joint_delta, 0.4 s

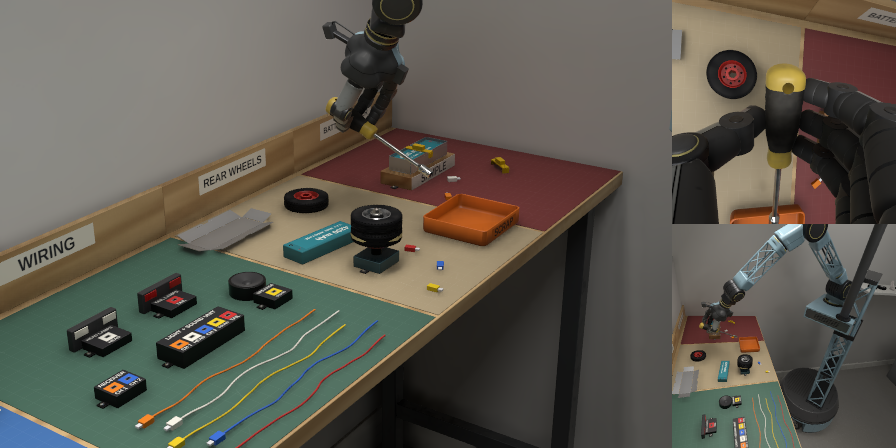R joints -70 46 -17 98 -22 14 119, 551 655 176, 45 21 -86, 74 -63 23, 26, tips 0 -27 175, 30 21 177, 0 22 177, -30 18 178. Torso joints 636. Base. Camera -1209 875 712, 92 -10 -39, -11 -99 -2

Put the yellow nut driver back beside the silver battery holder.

R633599611284592758415485t500526489i500488496m500487496r500489496 B500500500
